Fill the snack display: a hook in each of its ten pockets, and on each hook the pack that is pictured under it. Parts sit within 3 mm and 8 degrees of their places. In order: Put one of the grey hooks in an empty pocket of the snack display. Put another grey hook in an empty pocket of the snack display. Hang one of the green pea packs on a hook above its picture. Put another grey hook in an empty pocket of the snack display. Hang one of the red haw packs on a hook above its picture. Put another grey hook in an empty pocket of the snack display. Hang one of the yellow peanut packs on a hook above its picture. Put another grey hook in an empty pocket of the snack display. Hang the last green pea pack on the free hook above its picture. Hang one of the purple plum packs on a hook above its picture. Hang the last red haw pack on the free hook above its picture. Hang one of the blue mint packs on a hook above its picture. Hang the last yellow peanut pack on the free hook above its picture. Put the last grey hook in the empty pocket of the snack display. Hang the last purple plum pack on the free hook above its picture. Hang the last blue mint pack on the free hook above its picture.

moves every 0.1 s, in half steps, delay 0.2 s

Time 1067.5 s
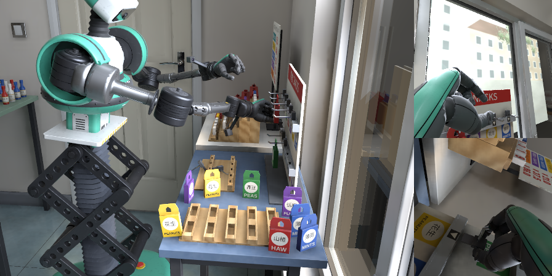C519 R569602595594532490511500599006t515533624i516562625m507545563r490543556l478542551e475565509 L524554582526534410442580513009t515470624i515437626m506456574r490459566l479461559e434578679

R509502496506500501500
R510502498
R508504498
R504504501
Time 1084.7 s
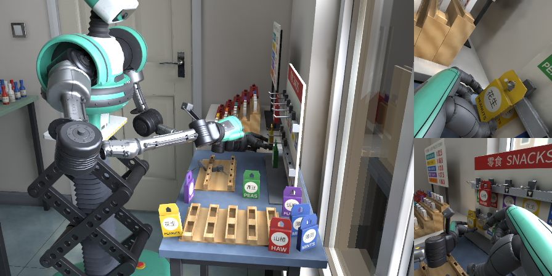C519 R517597539505566575582454535042t515507624i515586625m506544574r490540566l479539560e428573445 L561627599596527492491501400031t515484624i515423625m506455563r490458557l478458551e441611618

L502506500
hold
hold
hold
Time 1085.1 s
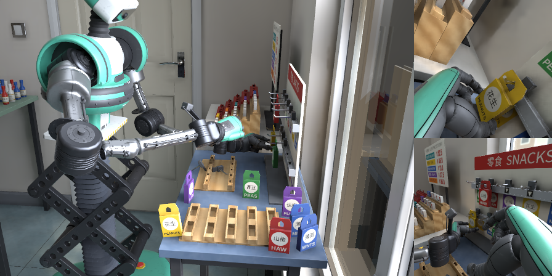C519 R517597539505566575582454535042t515507624i515586625m506544574r490540566l479539560e428573445 L562629599596527492491501400031t515484624i515423625m506455563r490458557l478458551e441610617

Rt500505500i500495500 Lt500492499i501507499
Rt500511500i500489500 Lt499500500i500501500
Rt501511500i500488500 Lt500501500i500499500
Rt501500500i500499500 Lt500502500i500499500
Rt500505499i500495499m500500499r500500499l500500499 Lt500502500i500498500
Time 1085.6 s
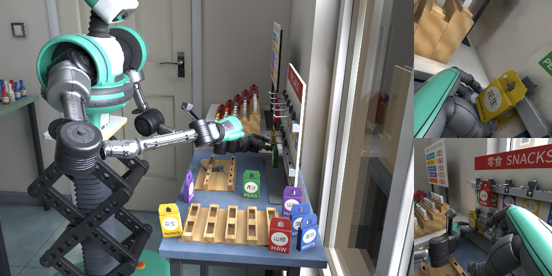C519 R517597539505566575582454535032t515514624i515578626m506544574r490540566l479539560e428573445 L562629599596527492491501400032t515485624i515422625m506455563r490458557l478458551e441610617

Rt500502500i500497500m500500501r499500500l500501500 Lt500502500i500497500
Rt500504500m500500501r499500500l500500501 Lt500508500i500492500m500501504r500501502l501502502
Ri500498500l500500501 Lt500509500i500491500m500500506r500502506l501502503
Rt500507499i500492499m500500498r500500499l500500499 Lt500507500m500500506l500502506
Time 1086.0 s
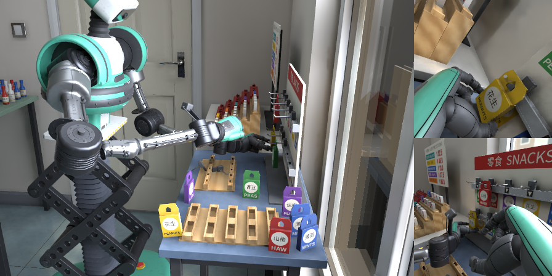C519 R517597539505566575582454535024t515519624i515573625m506543574r490540566l479539559e428573445 L562629599596527492491501400036t515488624i515419625m506455563r490458557l478458551e441610617

Rt500501500i500498500m500500499r501500500l501500500 Lm500500506
Ri500502500m500500501 Lm500501505r500500502
Rm500500501 Lr500500502l501500502
R496502507498496499500 Lr500500502
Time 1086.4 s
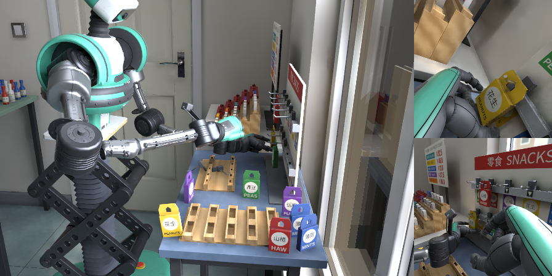C519 R517597539505566575582454535019t515522624i515569625m506543573r490540566l479539560e428573445 L562629599596527492491501400048t515496624i515411625m506456571r490460563l478461557e441610617

R486508518490488494500 Lm500500501r500500502l500500502
R475514533481478490500 Lr500500502l500500501
R467518543472470486500
R465522550467464483500 L490498500
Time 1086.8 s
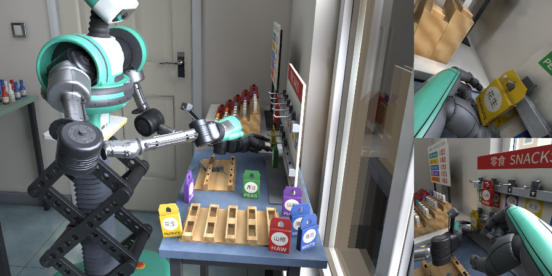C519 R515599542502569573579454541022t515521624i515573625m506543574r490540566l479539560e429573446 L562629599596527492491501400048t515496624i515411625m506456574r490460565l479461559e441610617

R463522550465460482500 L472492503
R464522548465458482500 L453480510507506496500
R464522546465458482500 L443458518518516491500
R466524547465460482500e555492530 L443442526526526489500e440500593
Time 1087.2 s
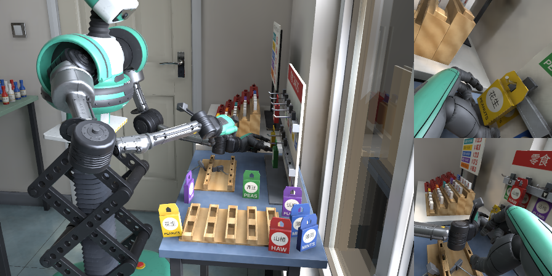C519 R507604552494585552557460572022t515521624i515573625m506543574r490540566l479539560e438573450 L557627600596527491490502401048t515496624i515411625m506456574r490460566l479461559e437612620

R466524547465460482500 L450428531532532488500e449488609
R468528545465460484500 L459420535534534486500e458476615
R465534544465460484500 L467418535535534485500e469464615
R467540541465460482500 L478418534537536485500
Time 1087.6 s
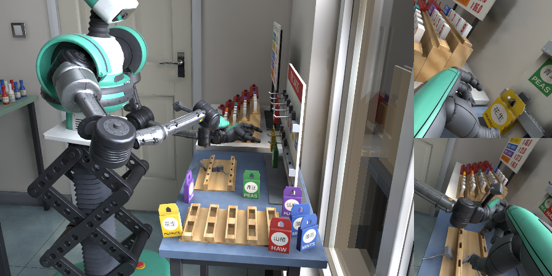C519 R501609559493595531533473591022t515521624i515573625m506543574r490540566l479539560e449572457 L548615604595524479474521406048t515496624i515411625m506456574r490460566l479461559e426610640

R470546538467460481500 L486418536537536485500
R477550530472466486500 L494420541535536485500
R486546518481478490500 L502420541535536485500
R496534507488488495500 L508418541537536485500
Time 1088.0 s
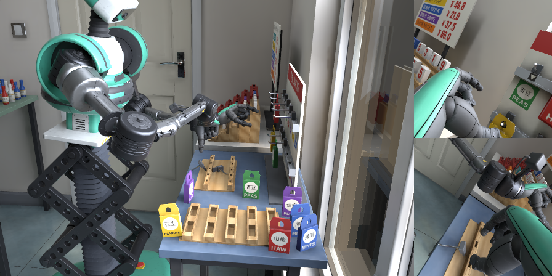C519 R495618566500600506504494600022t515521624i515573625m506543574r490540566l479539560e458572467 L544598610589522461455546423048t515496624i515411625m506456574r490460566l479461559e423599662

L516416541535534485500e503424569
R500504500 L523416542534532488500e495454538
L527420543532530488500e493494504
L526430539526526489500e497528478
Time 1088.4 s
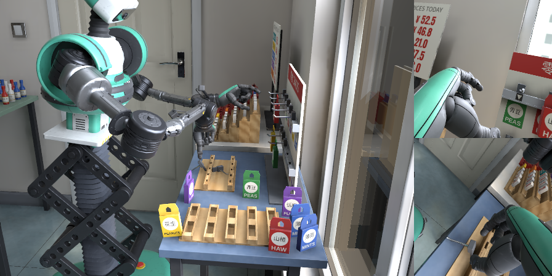C519 R494624568502600498496502600022t515521624i515573625m506543574r490540566l479539560e460573470 L545581617580525446445567450048t515496624i515411625m506456574r490460566l479461559e423584677

L522446532519518493500e505548462
L515468519511510495500e507544463
L506482507e505524478
Le502508491
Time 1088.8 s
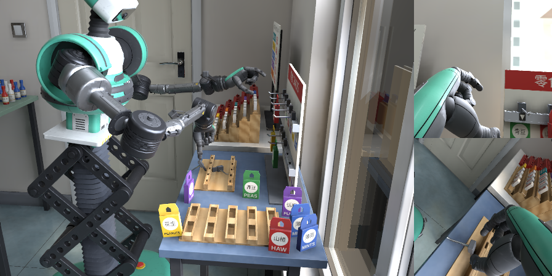C519 R494624568502600498496502600022t515521624i515573625m506543574r490540566l479539560e460573470 L550569624572531438443577472048t515496624i515411625m506456574r490460566l479461559e424590672

L498498500500500500500
hold
hold
R500506502500498498500
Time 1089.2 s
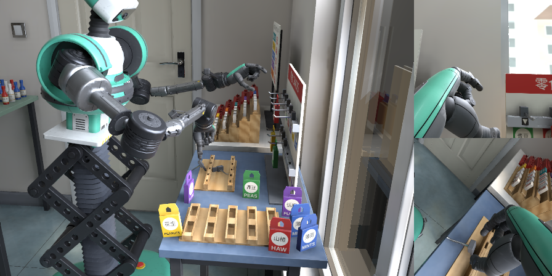C519 R494624568502600499496502600022t515521624i515573625m506543574r490540566l479539560e460573470 L550568625572531438444578473048t515496624i515411625m506456574r490460566l479461559e424591671

R499512504501498498500
R499516504501498498500
R499516504501498498500
R501520504
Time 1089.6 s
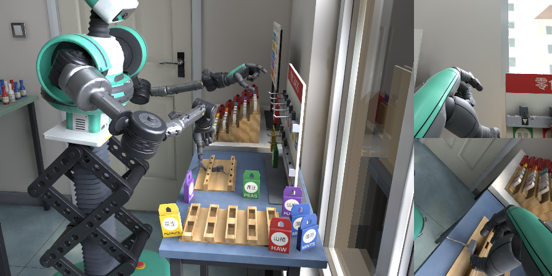C519 R494626568503600499495501600022t515521624i515573625m506543574r490540566l479539560e460574470 L550568625572531438444578473048t515496624i515411625m506456574r490460566l479461559e424591671

R500522502
R500524500
R500522500
R500514500
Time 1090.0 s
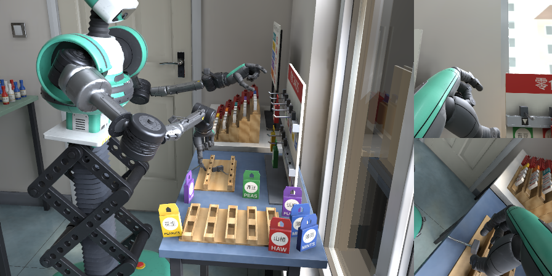C519 R494630569504600499494501600022t515521624i515573625m506543574r490540566l479539560e459576471 L550568625572531438444578473048t515496624i515411625m506456574r490460566l479461559e424591671

hold
hold
Rt500503500i500498500 Lt500497500i500504500
Rt500509500i500493500 Lt500492500i500510500
Rt500512500i500489500 Lt500488500i500513500
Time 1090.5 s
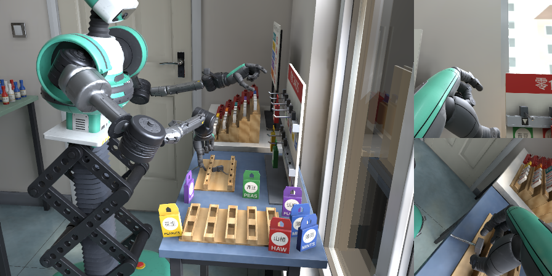C519 R494633569504600499494501600022t515521624i515572625m506543574r490540566l479539560e459576471 L550568625572531438444578473047t515496624i515411625m506456574r490460566l479461559e424591671

Rt500511500i500489500 Lt500489500i500513500
Rt500501500i500498500 Lt500490500i500512500
Rt500505498i501495498m500500499r500500499l500500499 Lt500491500i500512500
Rt501510496i502490496m500500497r500500497l500500497 Lt500491500i500507500
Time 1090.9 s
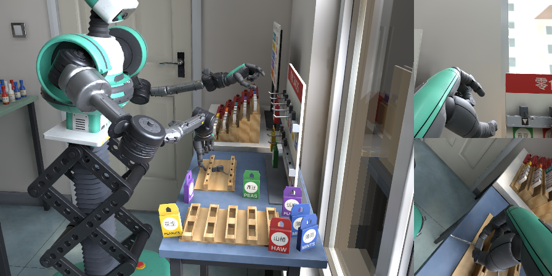C519 R494632569504600499494501600007t515531625i515564626m506543574r490540566l479539560e459576471 L550568625572531438444578473026t515483624i515427625m506456574r490460566l479461559e424591671

Rt501514496i502488496 Lt500490500i500505500
Rt501512496m500500497r500500497l501500497 Lt501499499i501503499
Rm500500497r500500497l501500497 Lt501495498i501509498m500500498r500500498l500500499
Rm500500497 Lt500497500i500501500m500500501r499500500l500500501
